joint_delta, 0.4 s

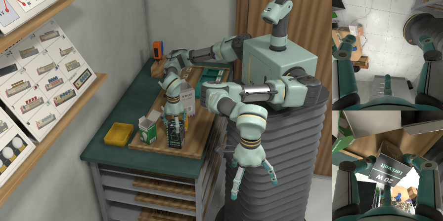R joints 61 47 -71 121 -149 119 70, 410 -218 119, 0 0 -100, -76 65 0, 70, tips 0 -38 146, 40 22 146, -40 22 146. L joints 99 -12 75 101 30 132 129, 424 439 356, 0 0 -100, 0 -100 0, 142, tips 0 82 147, 71 -41 147, -71 -41 147. Torso joints 491. Base. Camera 933 1184 1241, -27 -78 -57, -93 37 -6

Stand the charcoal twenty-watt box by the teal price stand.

R502499500498501501499485t500507499i489495498m512494498 B500500500
